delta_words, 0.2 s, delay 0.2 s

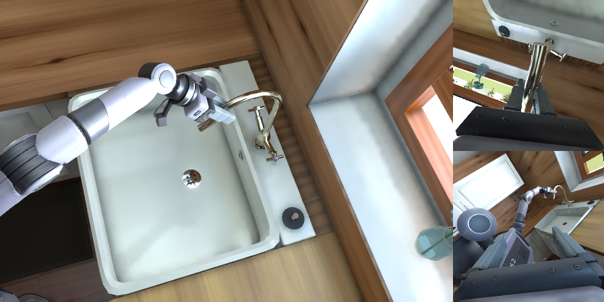R -360 728 -323, 15 7 99, 90 41 -17, 94. L 94 878 483, 75 66 2, -20 19 96, 24. Camera 2037, 10 91 40, 99 -11 0

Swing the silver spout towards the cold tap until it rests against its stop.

R right 2 away 1 tipaway 0 L right 36 down 3 near 45 tipnear 11 ccw 9 tipright 7 close 6
